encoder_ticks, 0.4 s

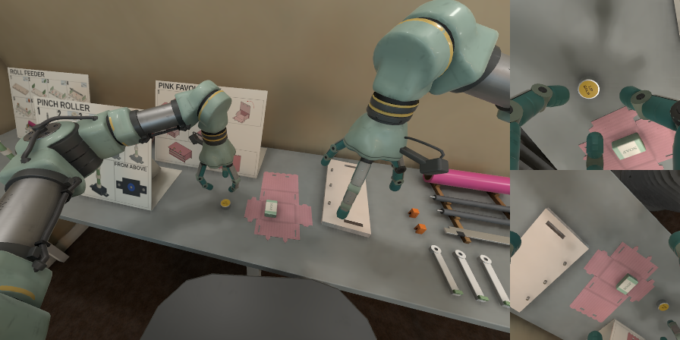R joints 105 42 -76 118 -118 133 121, 398 -181 221, 0 0 -100, 0 100 0, 142, tips 0 -82 147, 71 41 147, -71 41 147. L joints 89 29 -82 96 -131 121 22, 511 121 94, 0 0 -100, 100 -8 0, 54, tips 0 35 146, 31 -18 146, -30 -18 147. Torso joints 251. Base. Head 3 42. Camera 109 4 513, 74 4 -67, 5 -100 0
3239,2524,1182,3390,709,3560,3429,142,0,-82,147,71,41,147,-71,41,147,3063,2372,1116,3144,557,3421,2297,54,0,35,146,31,-18,146,-30,-18,147,251,0,0,2048,2081,2526

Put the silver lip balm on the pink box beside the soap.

3237,2523,1181,3391,708,3559,3430,142,0,-82,147,71,41,147,-71,41,147,3064,2393,1114,3154,555,3420,2285,54,0,34,146,31,-18,146,-30,-17,147,252,0,0,2048,2080,2526
